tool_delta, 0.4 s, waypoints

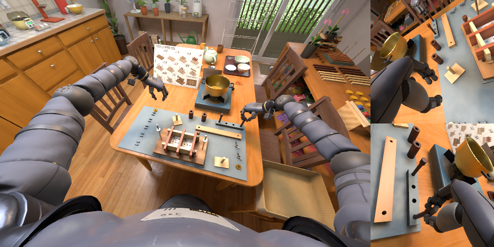R 367 590 471, 0 100 1, -71 0 71, 8, tips 15 33 124, 24 57 126, 5 56 125, -10 40 61, -21 40 55. L -153 500 554, -1 100 0, -100 -1 -1, 30, tips 15 -24 124, 24 -69 126, 7 -69 125, -10 -40 66, -22 -39 59. Base. Camera 701, 0 81 59, 100 0 0

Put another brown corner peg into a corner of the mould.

R503502466500500500492t502519494i497489496m500491496r500501495l500501497 Lt500500500i500500500m500500500r500500500l500500500
